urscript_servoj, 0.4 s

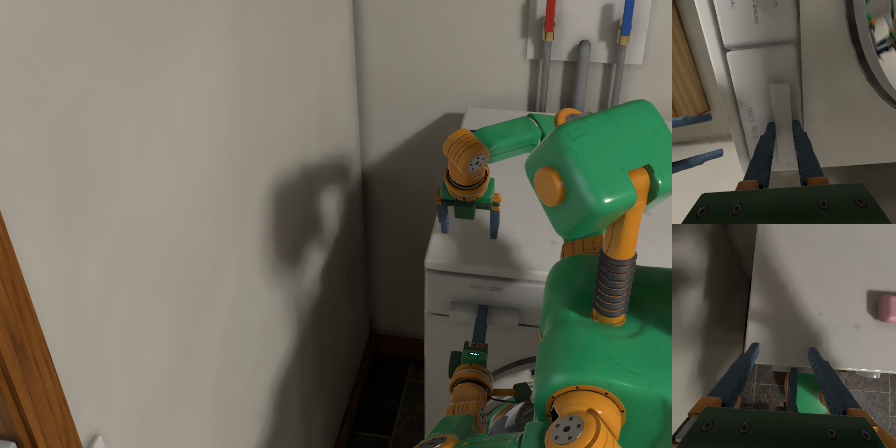R joints -24 114 53 122 107 -116 -45, 266 -325 906, 0 -39 -92, -100 1 -1, 72. L joints 56 -6 -117 78 -98 -28 -111, 232 -268 755, 1 -100 0, 0 0 -100, 24. Torso joints 622. Camera 133 900 1827, 23 -77 -59, -97 -25 -6
servoj([-0.4112, 1.9962, 0.9170, 2.1213, 1.8664, -2.0290, -0.7767]) # right
rq_move(27) # right
servoj([0.9813, -0.1091, -2.0496, 1.3670, -1.7072, -0.4915, -1.9448]) # left
rq_move(180) # left
set_torso([0.622])

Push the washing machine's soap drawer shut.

servoj([-0.4124, 1.9972, 0.9160, 2.1210, 1.8648, -2.0275, -0.7760]) # right
servoj([0.9822, -0.1343, -2.0486, 1.3392, -1.7096, -0.4842, -1.9235]) # left
rq_move(122) # left
